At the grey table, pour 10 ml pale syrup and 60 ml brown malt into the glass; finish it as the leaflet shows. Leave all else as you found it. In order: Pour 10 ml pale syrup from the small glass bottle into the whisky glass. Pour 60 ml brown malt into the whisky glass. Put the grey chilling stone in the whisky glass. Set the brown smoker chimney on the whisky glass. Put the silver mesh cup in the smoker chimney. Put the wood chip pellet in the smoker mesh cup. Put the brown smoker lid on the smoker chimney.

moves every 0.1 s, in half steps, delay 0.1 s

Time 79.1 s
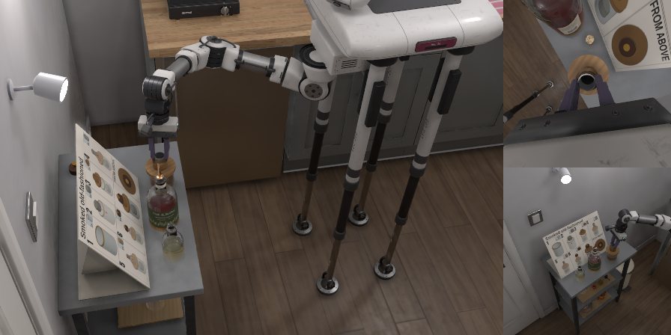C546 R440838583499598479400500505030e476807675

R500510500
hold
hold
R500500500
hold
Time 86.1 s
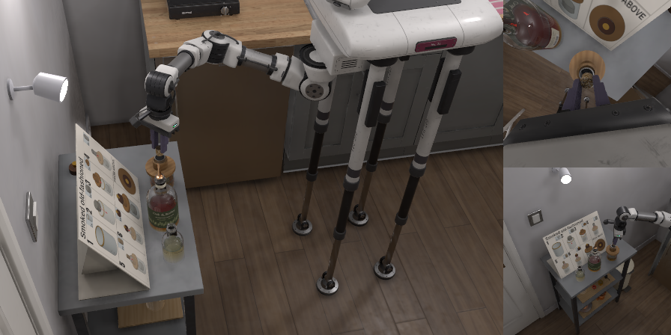C546 R440830584494599491416500554022e478797668

R499504498
R499508498
R499510498
R499512498
R498512496
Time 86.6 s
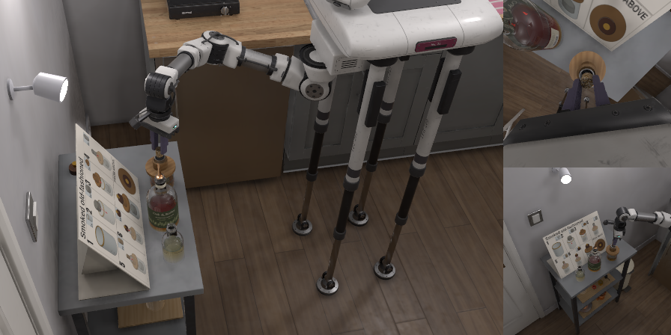C546 R440832584494599491416500554022e478798668

R499512498
R499512498
R500512500
R500512500
R500512500
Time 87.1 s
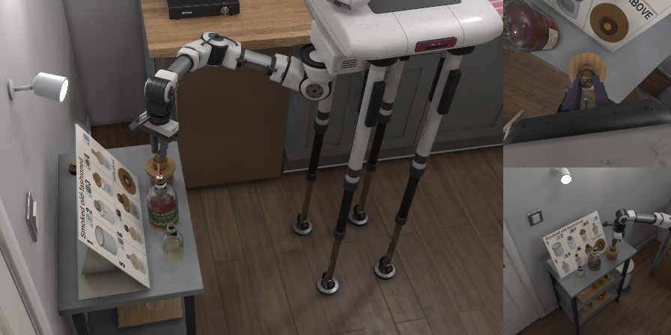C546 R440835583494599491416500554022e477799669

R500512500
R500512500
R500508500
hold
hold
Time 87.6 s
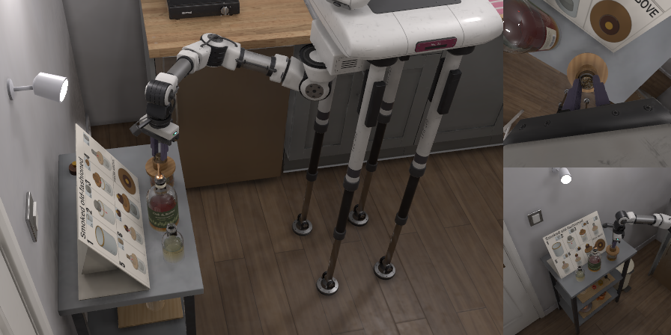C546 R440837583494599491416500554022e477800669

R500502500500500500520
hold
hold
hold
hold
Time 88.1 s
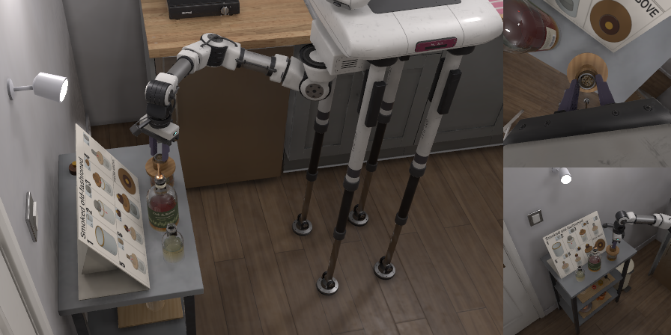C546 R440837583494599491416500554042e477800669

hold
hold
hold
R498486501
R493474504498500501500
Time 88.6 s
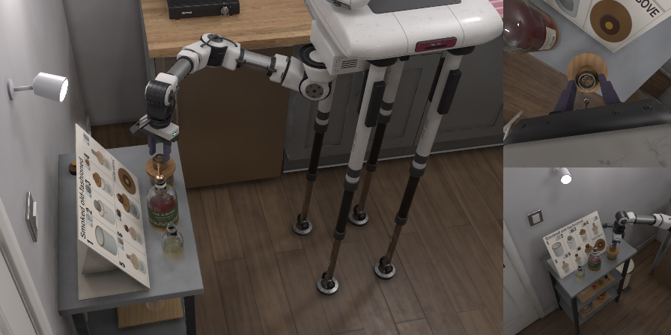C546 R440837583494599491416500554042e477800669

R472472516496504504500
R446480531490506507500
R420494545484510513500
R403506551479512517500
R396518552478514518500
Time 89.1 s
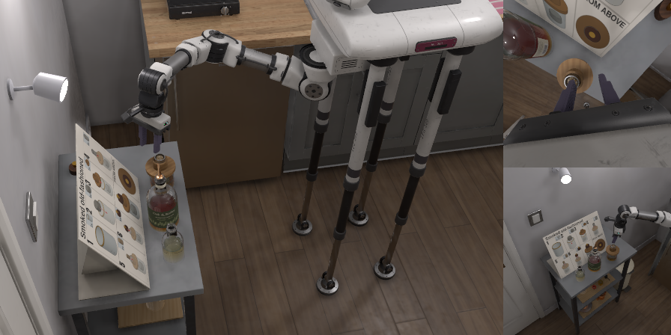C546 R427833590487598484419499559042e478801677

R394524547477514521500
R392532539477516521500
R390536531479514520500
R392542521478514518500
R391546515478514518500
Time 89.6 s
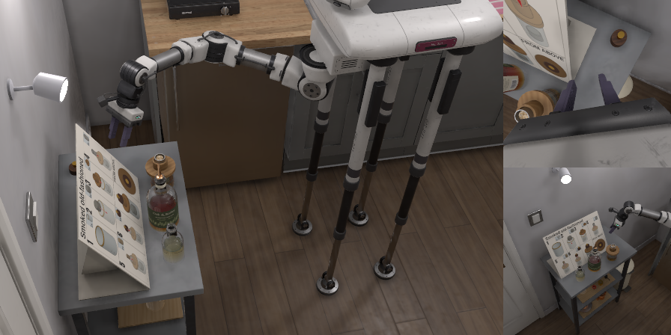C546 R400840601469589468427499568042e477811684

R391548510481512516500
R396548508487508513500
R419542503493506508500
R444532499
R471516497499500503500
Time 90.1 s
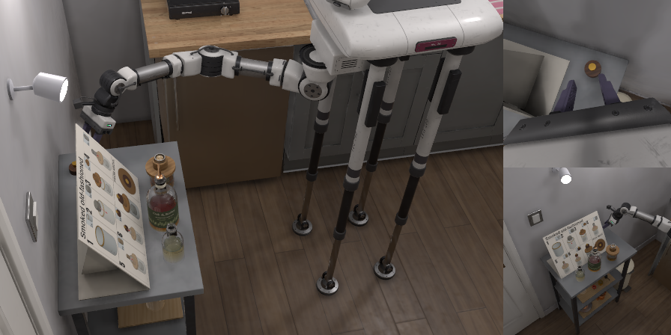C546 R375852604457581461433500574042e475819675

hold
hold
hold
hold
hold
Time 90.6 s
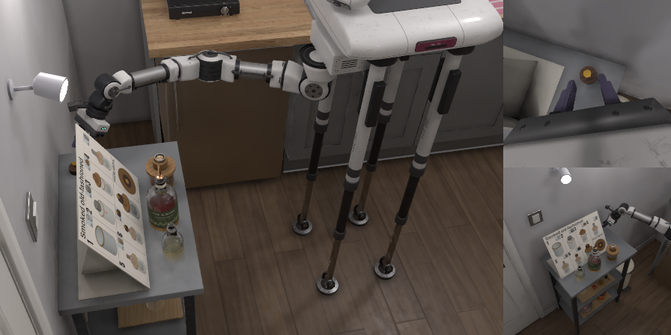C546 R373853603457581460433500574042e474820673

hold
hold
R494514492
R487530487
R479544481
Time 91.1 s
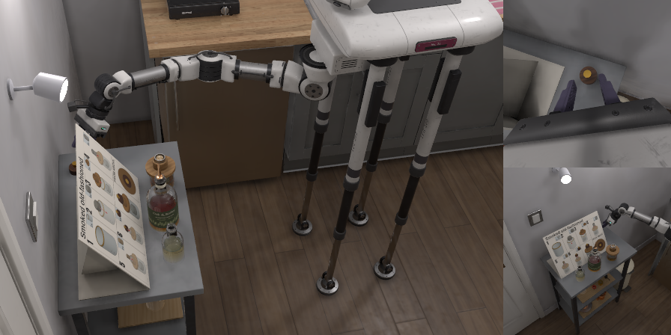C546 R372855602457581460433500574042e474821671

R477546480
R482536482
R487522488
R496508496
R499504498
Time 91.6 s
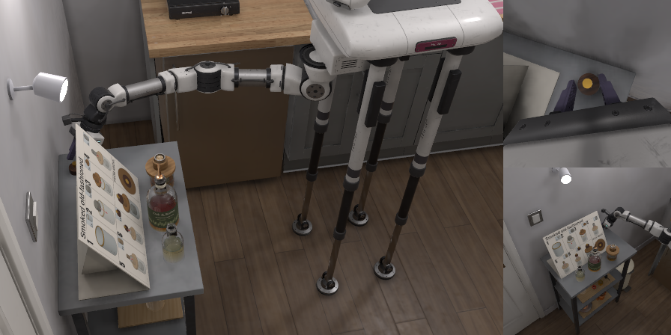C546 R368863599457581460433500574042e474824663

hold
hold
R500500500500500500471
hold
hold
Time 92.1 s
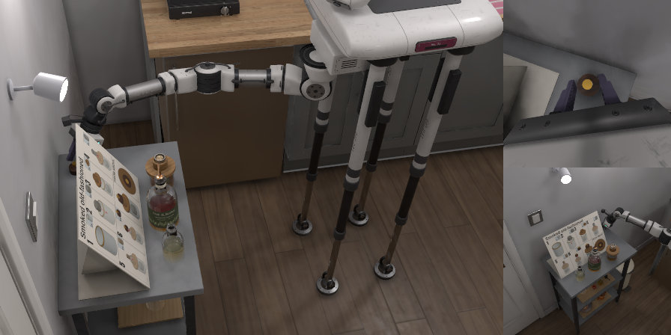C546 R368863598456581461433500574042e474824663

hold
hold
hold
hold
hold
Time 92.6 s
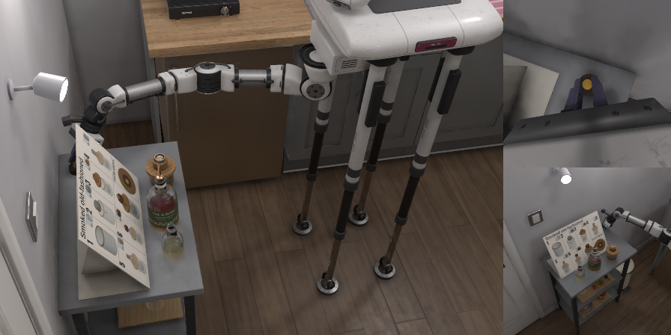C546 R368863598456581460433500574017e474824663

R505488502
R516476501
R539458503
R564448502
R581442504
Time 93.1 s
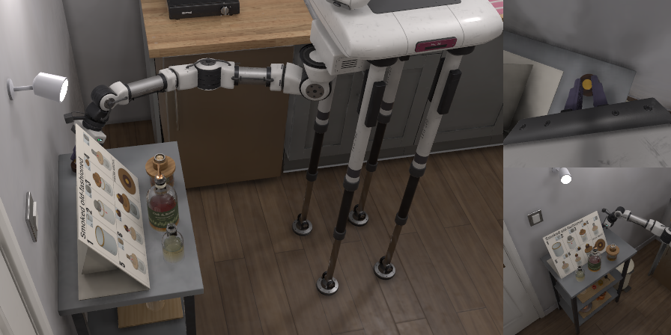C546 R374857599456581461433500574017e474821673

R589442502
R590440501e515476566
R589438498
R586434497
R584432493
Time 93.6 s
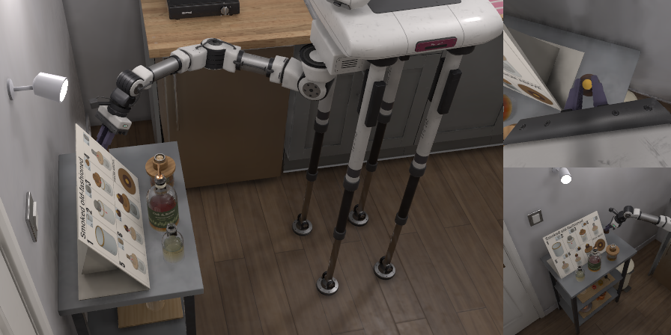C546 R396842599456581461433499574017e478814690

R584432489
R583434483
R585440477
R588448469
R590466466
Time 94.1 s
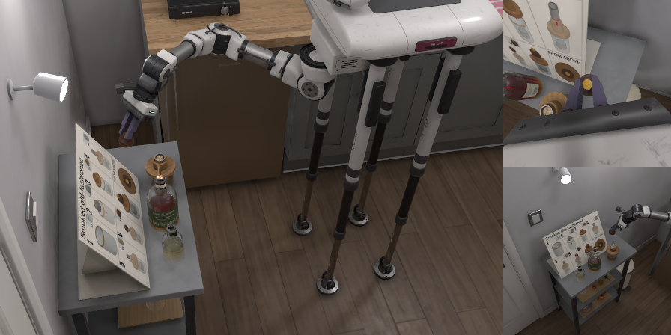C546 R417826595456581460433500574017e482804695

R593484462
R592504465
R586518470
R561524483
R534524492
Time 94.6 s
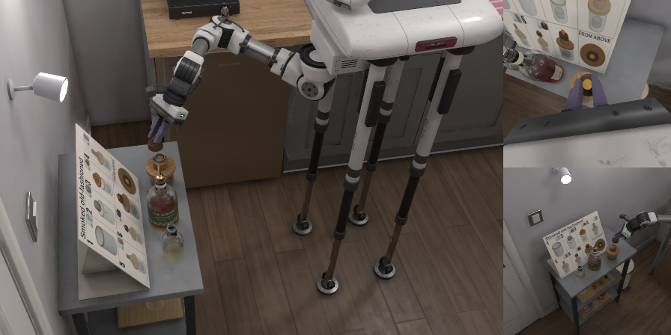C546 R440825586456581460433500574017e483800695

R512516496
R504506498
hold
hold
R499500498
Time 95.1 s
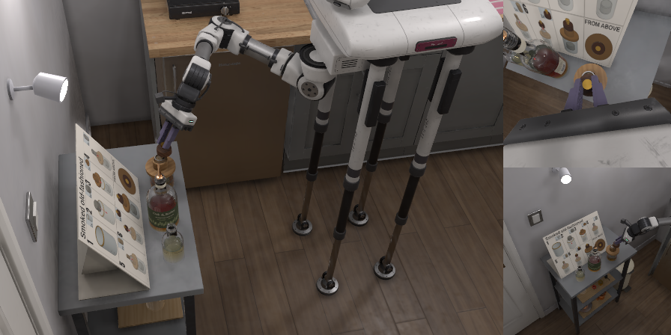C546 R442828586457581460433500574017e483801695

R496502496
R495504494
R492504493
R491502491
R491502491
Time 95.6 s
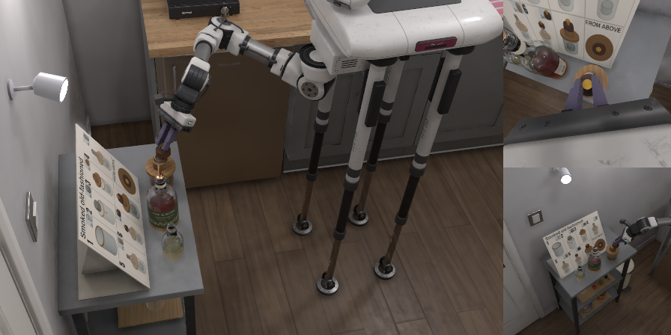C546 R441828584457581460433500574017e482801693

R494504492
R495506494
R496510496
R496512496
R496512497
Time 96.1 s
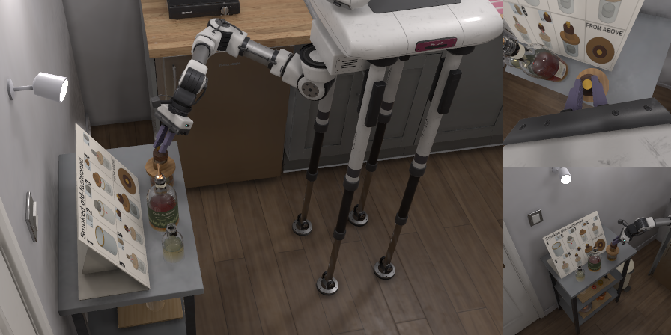C546 R440830583457581460433500574017e481802692

R499510498
R500510500
R500510500
hold
hold
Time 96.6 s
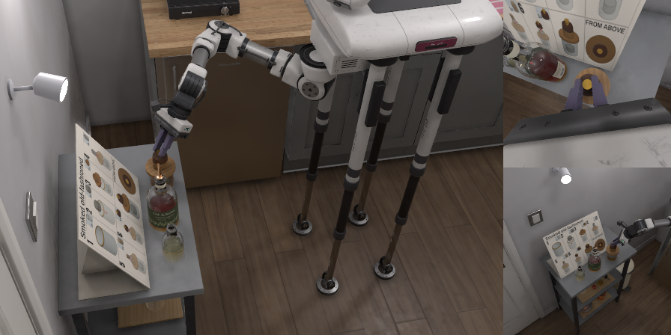C546 R439833582457581460433500574017e481803692

R500502500
hold
R500502500500500500515
hold
hold
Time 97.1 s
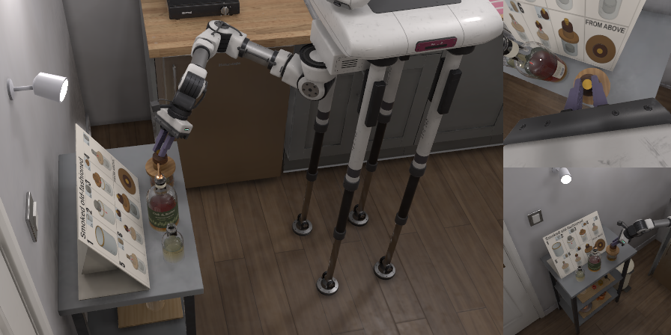C546 R439833582457581460433500574017e481803692

hold
hold
hold
hold
hold
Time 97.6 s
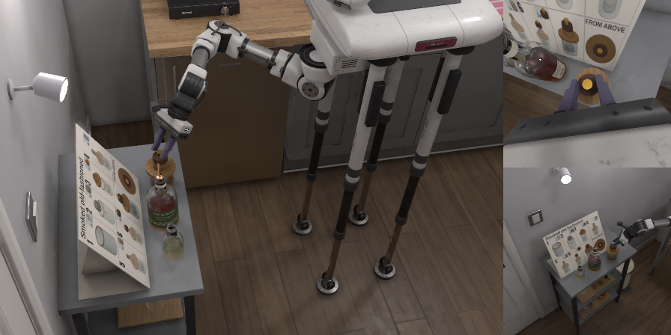C546 R439833582457581460433500574032e481803692

R500484500500500500540
R503466501500500500540
R513442503500500500540
R529428508500500500540
R554422513500500500538
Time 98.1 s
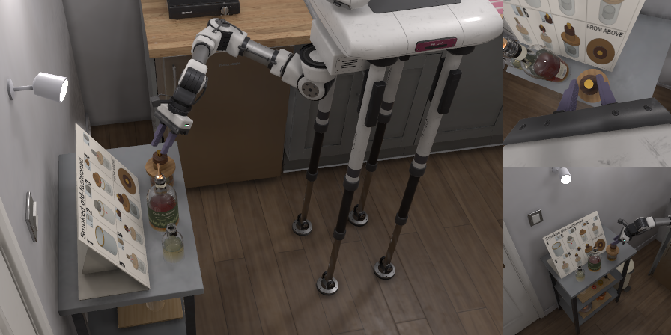C546 R441825582457581460433500574049e482798692

R571426516
R568442515
R553458511e513478507
R530480505e505492502
Re501498497
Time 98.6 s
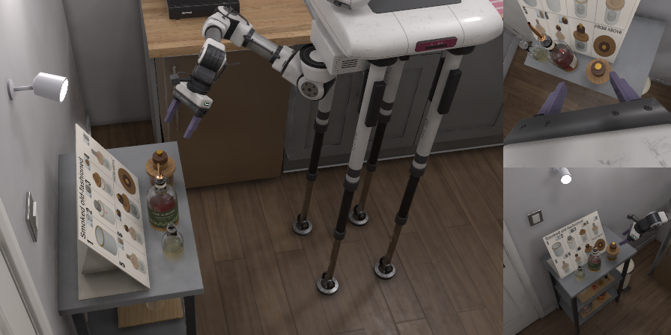C546 R456809586457581460433500574079e486790695

hold
R500500500
hold
hold
hold
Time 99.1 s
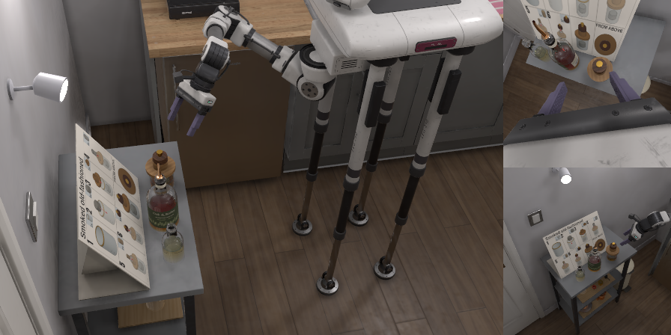C546 R456809586457581460433500574079e486790695

hold
hold
hold
hold
hold
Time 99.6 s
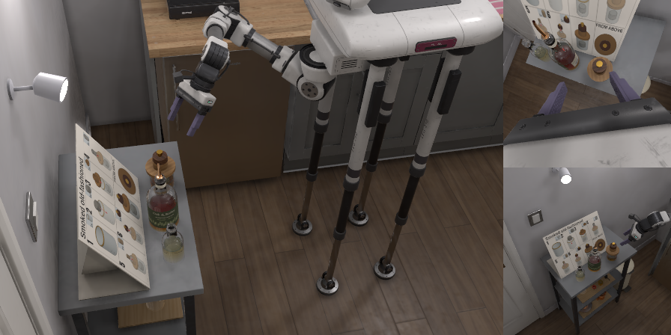C546 R456809586457581460433500574079e486790695

hold
hold
hold
hold
hold
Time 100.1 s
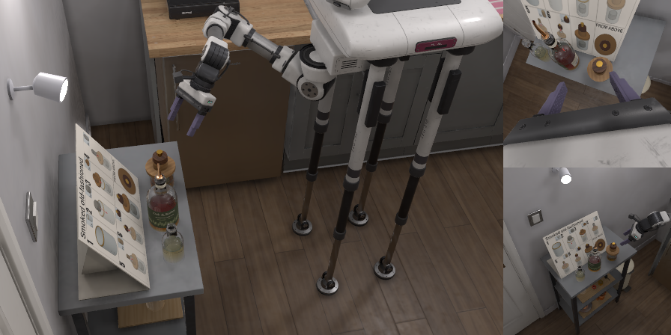C546 R456809586457581460433500574079e486790695

done
